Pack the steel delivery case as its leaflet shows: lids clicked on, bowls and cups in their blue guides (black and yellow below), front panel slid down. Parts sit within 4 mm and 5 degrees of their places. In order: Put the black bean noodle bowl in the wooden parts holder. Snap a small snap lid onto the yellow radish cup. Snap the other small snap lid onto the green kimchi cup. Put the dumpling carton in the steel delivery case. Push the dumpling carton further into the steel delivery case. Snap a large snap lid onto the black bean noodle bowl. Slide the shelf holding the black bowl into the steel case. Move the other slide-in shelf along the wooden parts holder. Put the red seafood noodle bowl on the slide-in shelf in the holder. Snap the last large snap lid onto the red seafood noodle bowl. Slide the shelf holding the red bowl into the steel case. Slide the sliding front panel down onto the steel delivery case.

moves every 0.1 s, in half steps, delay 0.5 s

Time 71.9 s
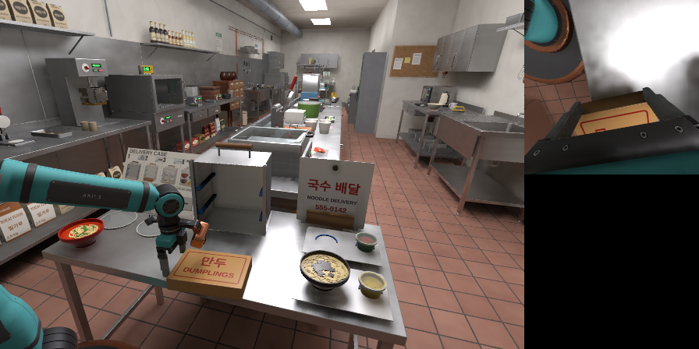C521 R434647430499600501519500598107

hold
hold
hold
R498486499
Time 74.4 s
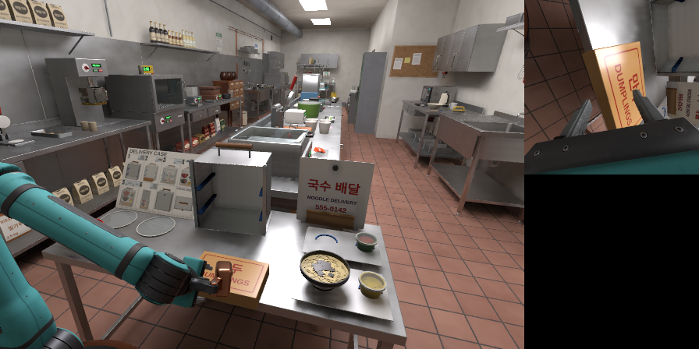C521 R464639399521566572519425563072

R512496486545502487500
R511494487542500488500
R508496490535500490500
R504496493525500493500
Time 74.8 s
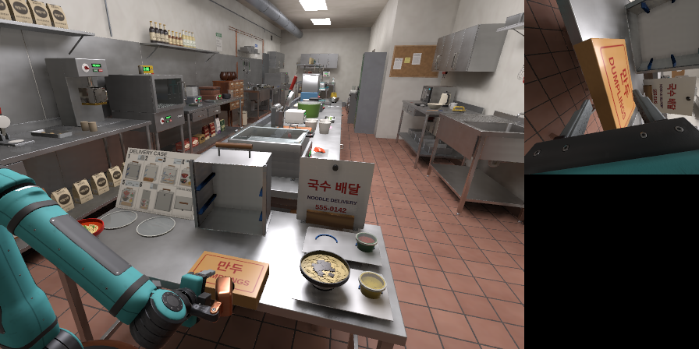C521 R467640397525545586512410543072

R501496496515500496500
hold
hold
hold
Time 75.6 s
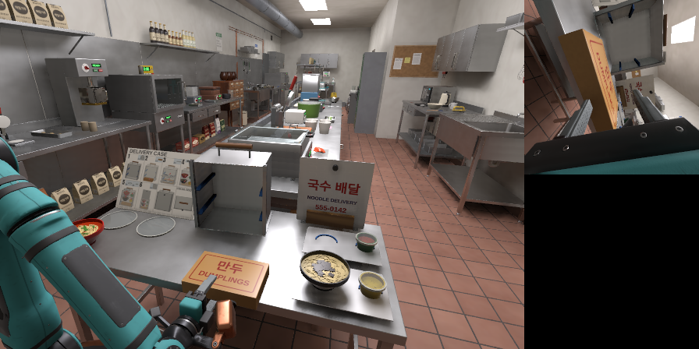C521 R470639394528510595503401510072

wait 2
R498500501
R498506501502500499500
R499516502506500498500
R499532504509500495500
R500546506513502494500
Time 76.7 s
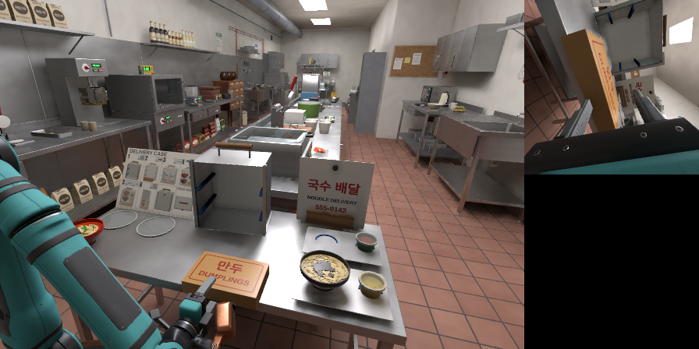C521 R469641395528508596503400508072

R507502531
R506498527
hold
R500498508
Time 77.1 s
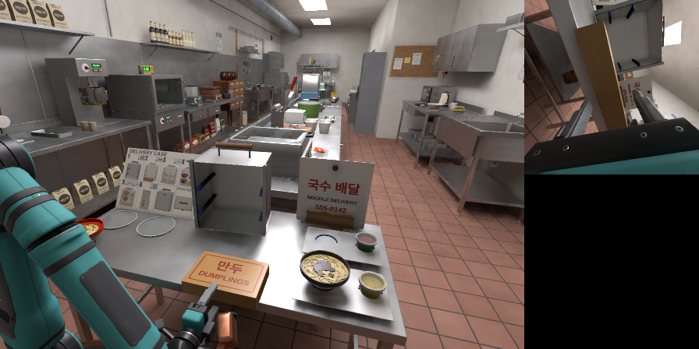C521 R470649398529500596500400500072

hold
R498498501500500500460
R499498498500500500460
R499498498500500500460
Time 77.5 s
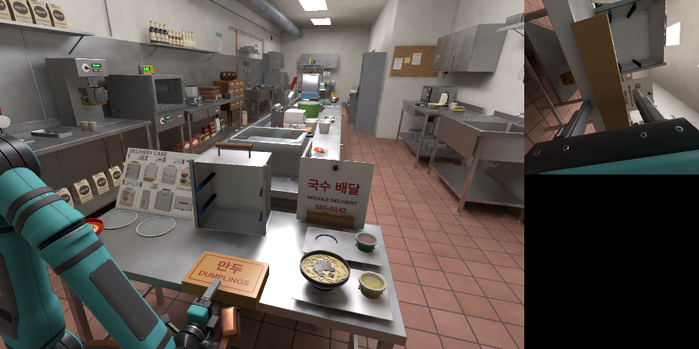C521 R472649403529500596500400500072

R499498498500500500460
R498498499500502500490
R498496499500502500490
R498496499500500500490
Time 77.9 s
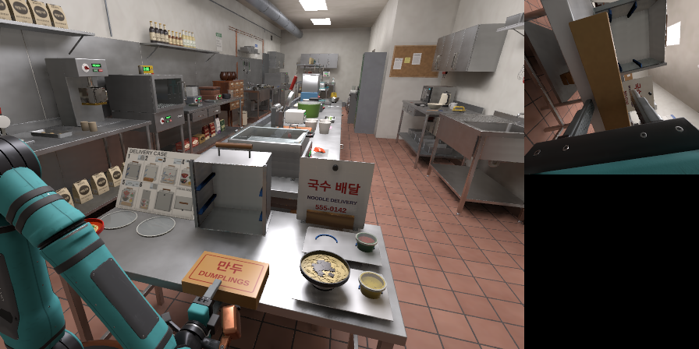C521 R472650403529500596500400500054

hold
R498498501502500499500
hold
hold
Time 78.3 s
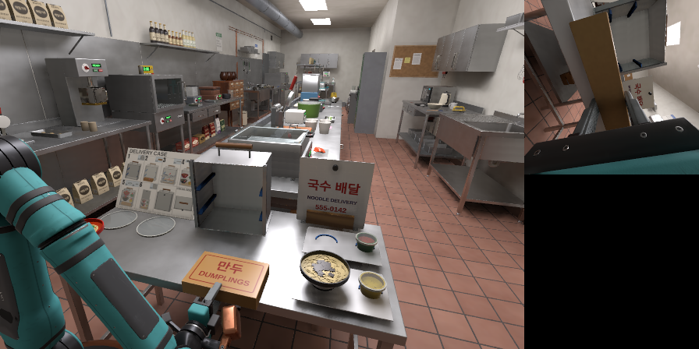C521 R472650403529500596500400500044

hold
hold
R499488498
R498476501
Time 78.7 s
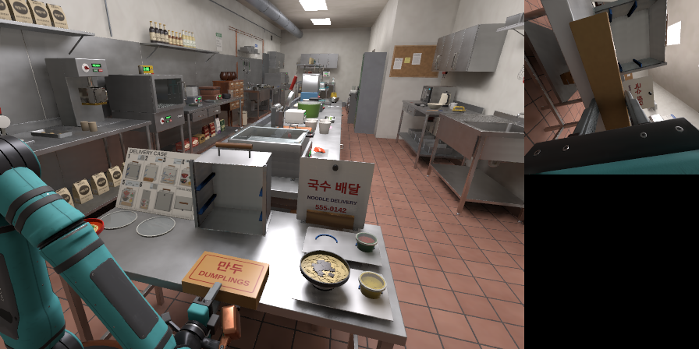C521 R472650403529500596500400500044

R497460509500500500500
R496450522500498500500
R496452535
R495462547498498499500
R492470567496496499500
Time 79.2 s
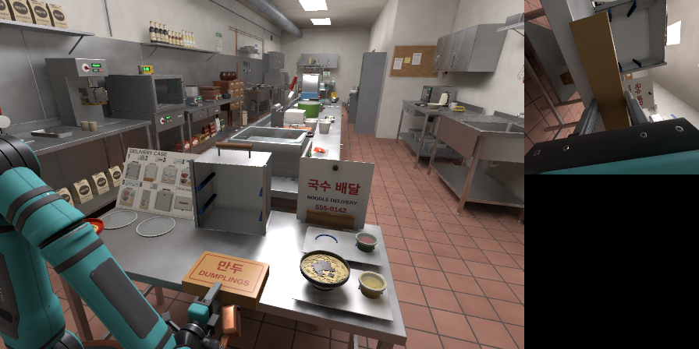C521 R472649403529501596500400500044

R488472589494494502500
R483470607490492503500
R477470618487492504500
R469478621486492502500
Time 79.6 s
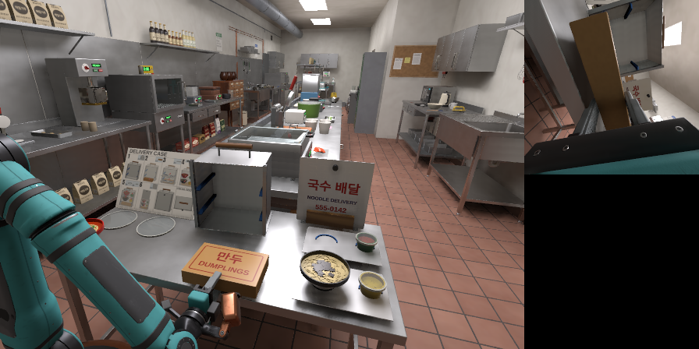C521 R471641409528502596501400502044

R465492620486492503500
R467502606490494502500
R473510588494494501500
R480510563
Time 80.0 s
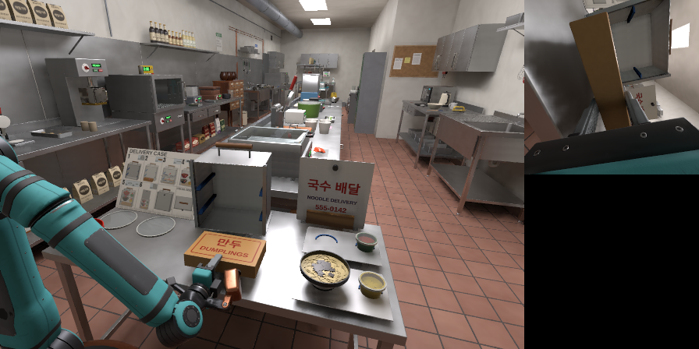C521 R470638423525507597502400507044

R488506541500498500500
R492502522
hold
hold
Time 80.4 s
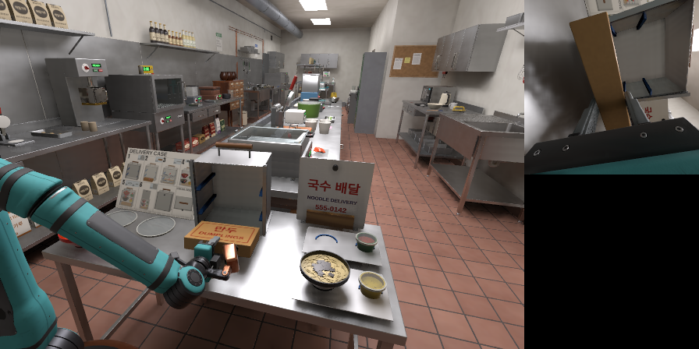C521 R465637443520516597503401516044

hold
hold
hold
R500496498
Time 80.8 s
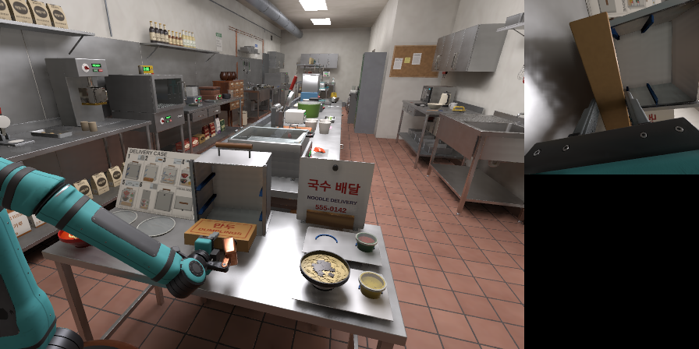C521 R463638451519517597503402517044

R499494496
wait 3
R499496508
R502498522
R508500543
R512502563
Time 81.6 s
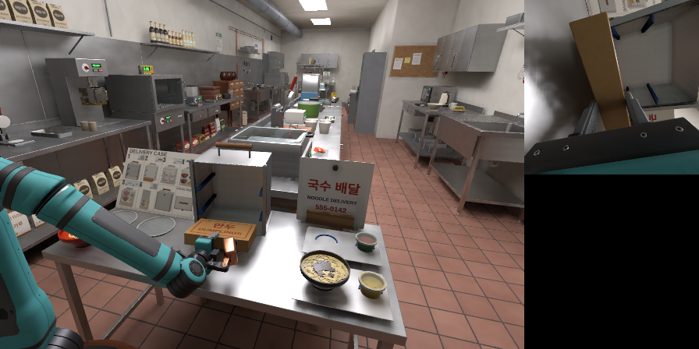C521 R463638451519517597503402517044

R513502581
R515502589
R514502587
R512504577
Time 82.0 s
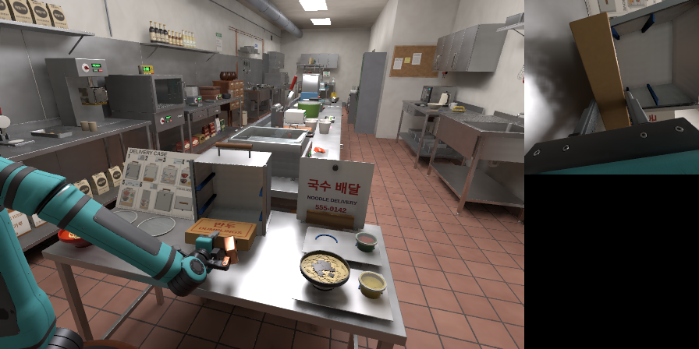C521 R463639453519517597503402517044

R510502561502498500500
R507502548
R507502535
R503502528
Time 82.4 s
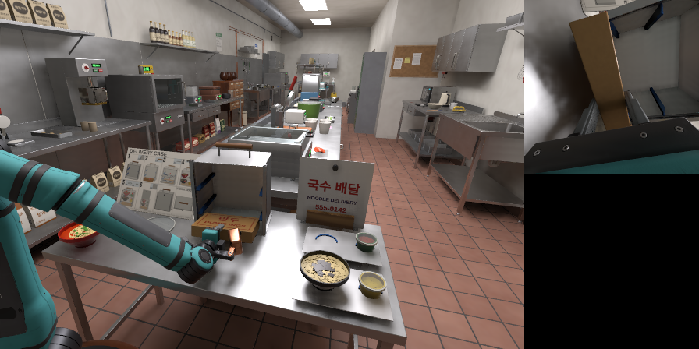C521 R466640467519518597503402517044

R503500518
R499498508
hold
hold
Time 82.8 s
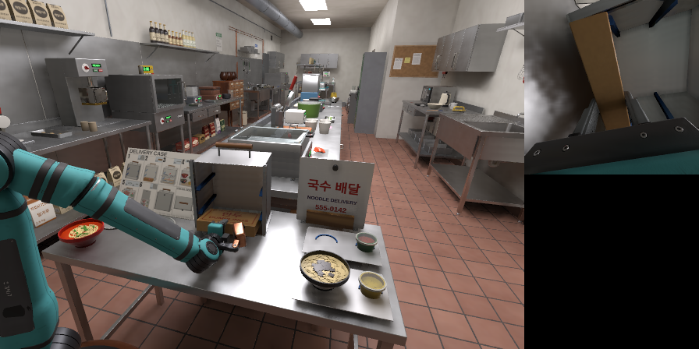C521 R468641477518518597504402517044

R498496498500500500540
R498496498500500500540
R498496498500500500540
R500498498502500500520
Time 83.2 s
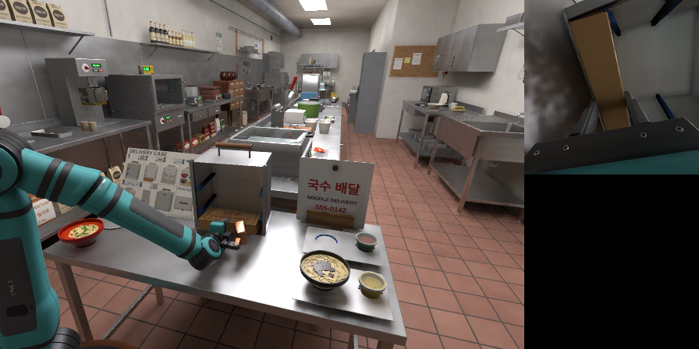C521 R469642481518518597503402517044

hold
hold
R498496498
hold
hold
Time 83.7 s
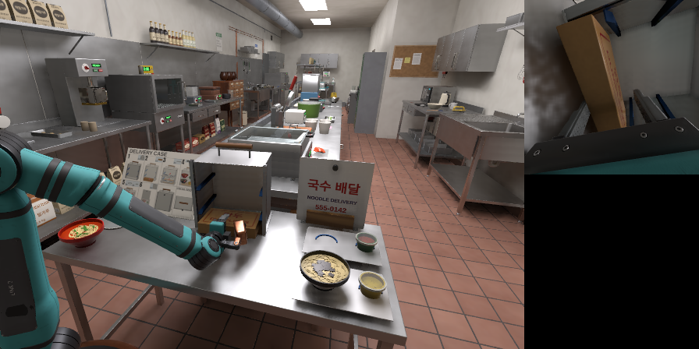C521 R468642481518518597503402518085

R498496500496500501500
R498498500492500501500
R498498502482500503500
R499500504476500504500
R499500506470500505500
R501500504468500505500
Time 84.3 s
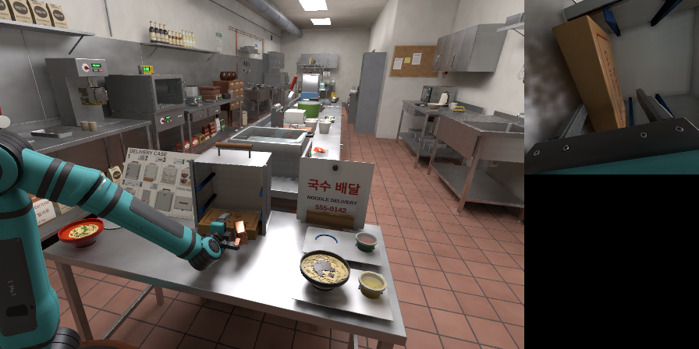C521 R469642481518517597503401517085

R499500494472500504500
R498498482478502503500
R494496468
R493494460494500502500
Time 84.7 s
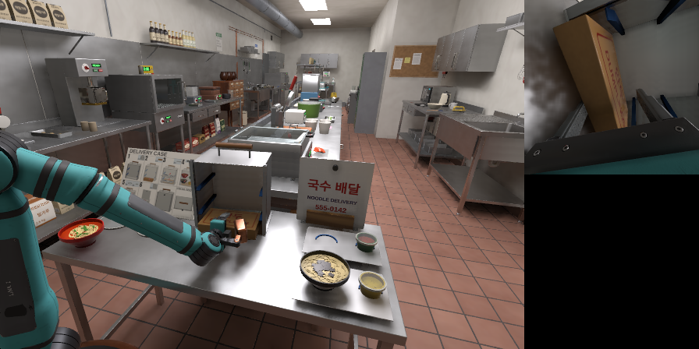C521 R469642481518526595505403525085

R483486470
R496478482
R498480507
R503486527
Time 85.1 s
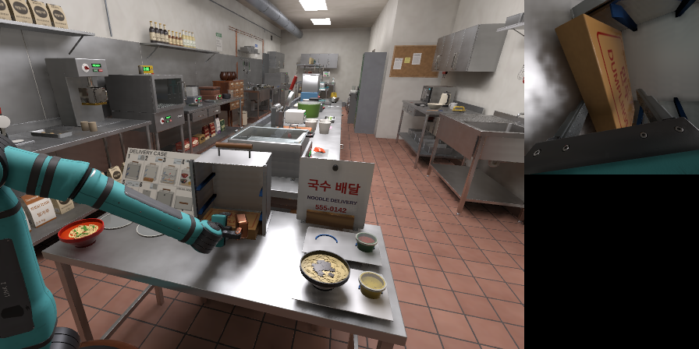C521 R469643481517541590507409540085

R507494542
R508496546
R507496547
R506496547
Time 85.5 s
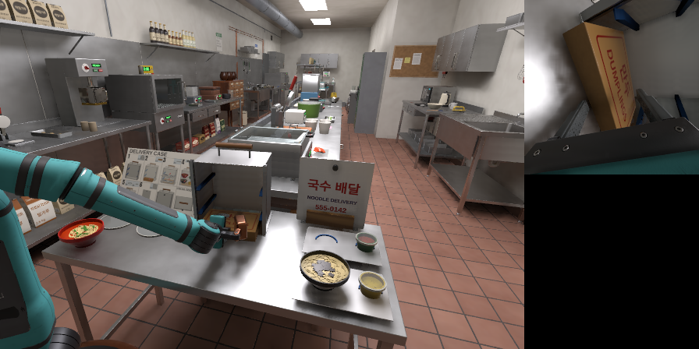C521 R468641476517544588509410543085

R508496548
R509496548
R508496549
R506496546
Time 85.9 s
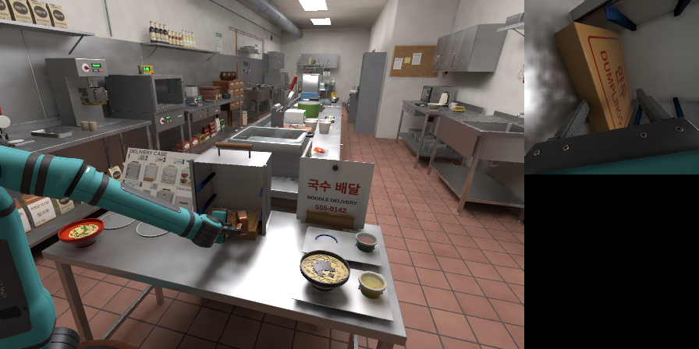C521 R469640482516544588509410543085

R505496539
R505496531
R501496512
R496494488
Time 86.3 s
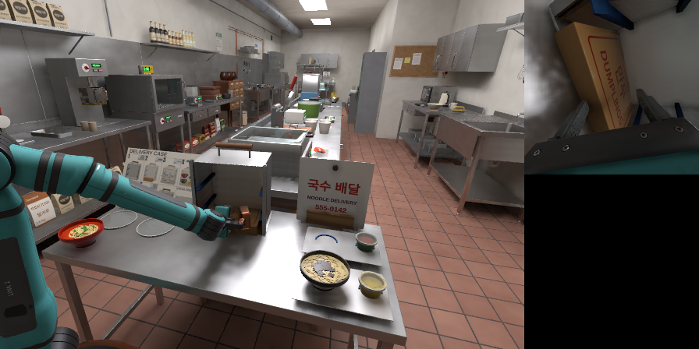C521 R471640490516544588509410543085

R490492457
R486490432
R482488416
R481488416
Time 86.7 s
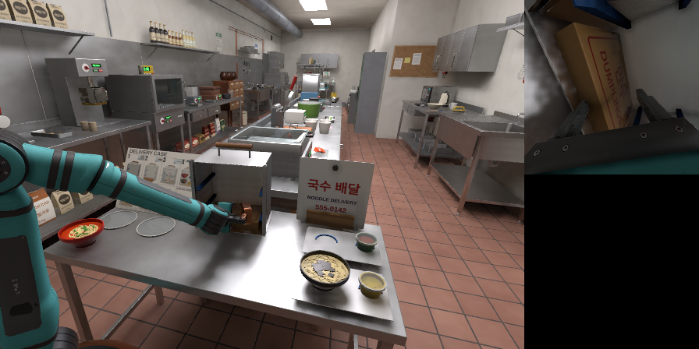C521 R472640498516544588509410543085

R484492431
R490494451
R494496473498500499500
hold
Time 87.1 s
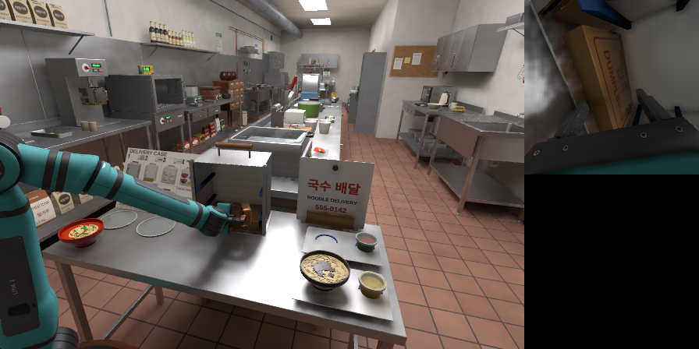C521 R471639492517544588509410543085

hold
hold
R498492507500500500460
R502486518500500500460
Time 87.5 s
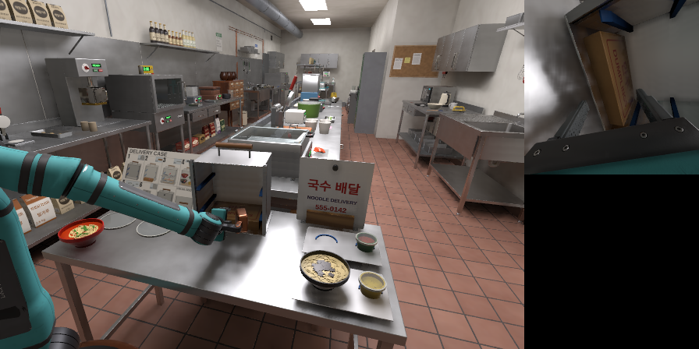C521 R469637480517543589508410543085

R507478542500500500460
R511474567500500500472
R515480592
R515488607
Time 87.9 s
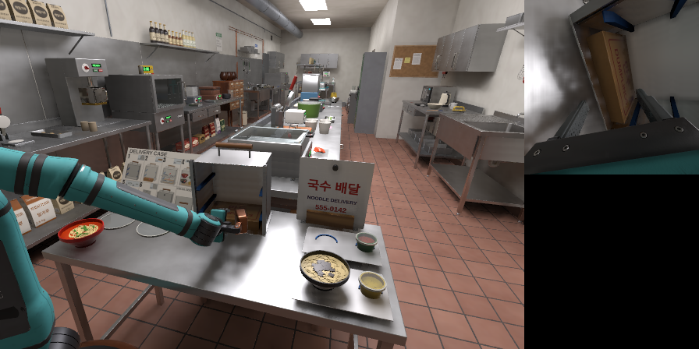C521 R469637479517544588508410543080

R514496604
R511500589
R508506562
R504510535
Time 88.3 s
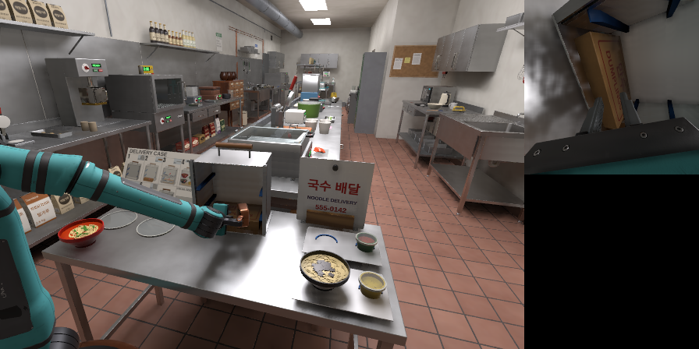C521 R470634489517544588508410543030

R501514515
R499516504
hold
R499506498
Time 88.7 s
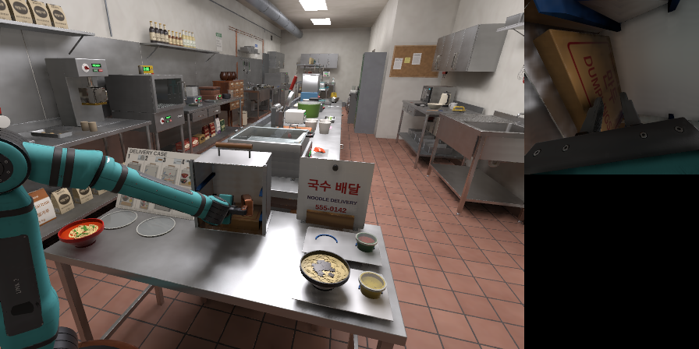C521 R473634504517544588508410544030

hold
R502506499
R504506499
R505506497
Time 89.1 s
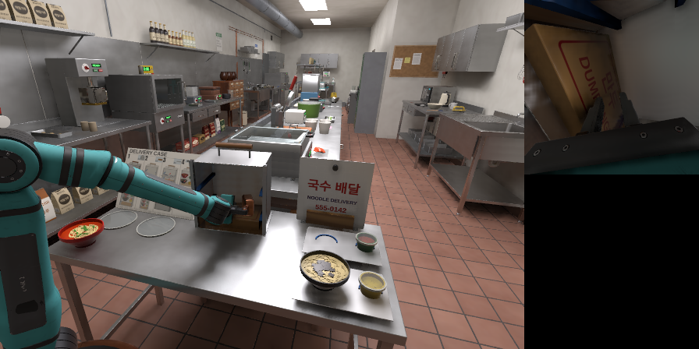C521 R473636507517544588508410543028

hold
R503504498
R503496497
R501486493
R496482473
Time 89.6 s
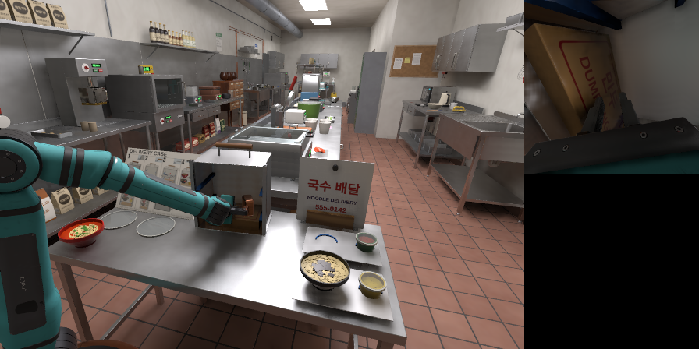C521 R473637507517543588508410543028

R489480447
R479482413
R476488392500500500540
R474500386500500500540
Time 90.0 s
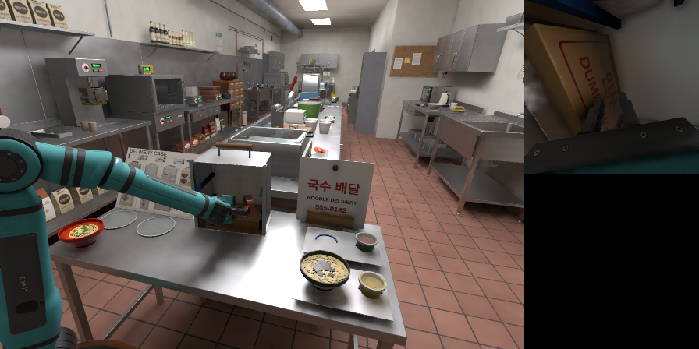C521 R474636507517543589508410543028

R477514395500500500535
R481522421
R488518446
R493512471
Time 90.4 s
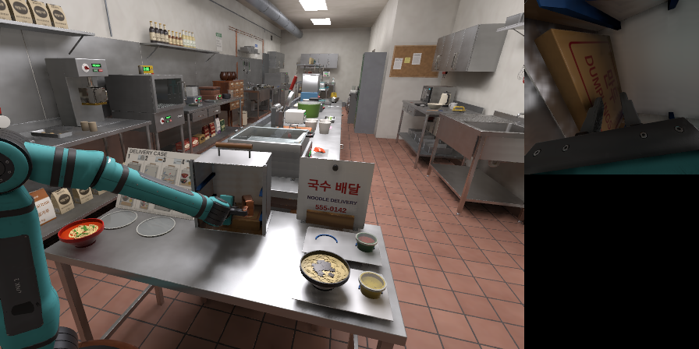C521 R473634500517544588508410543030

hold
hold
hold
hold
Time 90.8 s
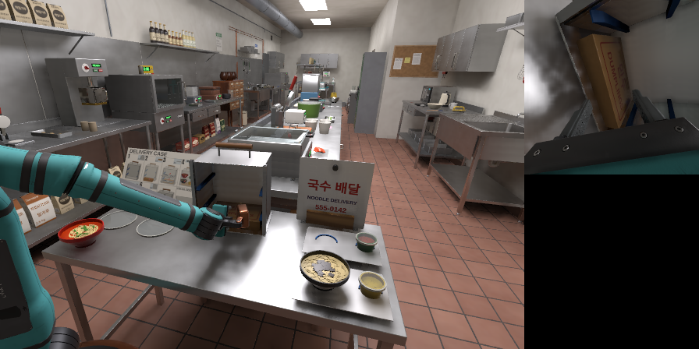C521 R469636482517543588508410543072

hold
hold
R496490498497500499500
R488482496493498500478
R460476489482496500500
